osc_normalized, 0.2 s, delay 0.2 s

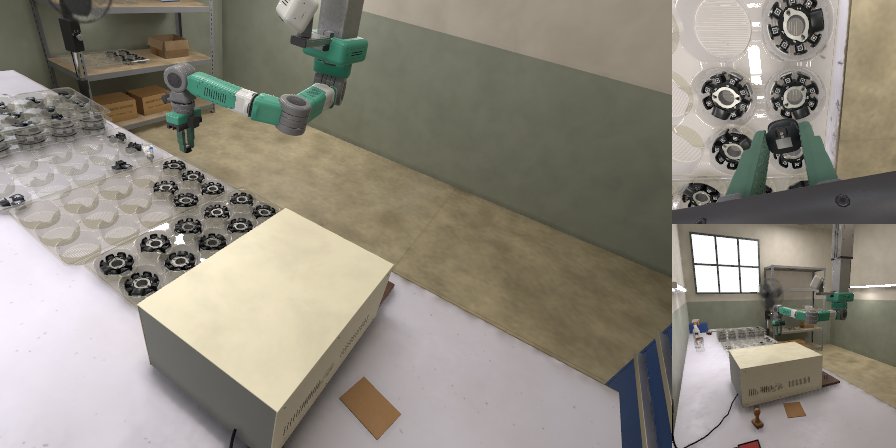R 508 -207 156, -1 1 -100, -98 -20 1, 30. Base. Camera 1258 754 760, -73 -35 -59, -53 83 17

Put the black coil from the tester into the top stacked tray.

[0.019, -0.356, 0.018, 0.000, 0.004, -0.210, 0.64, 0.000, 0.000, 0.000]
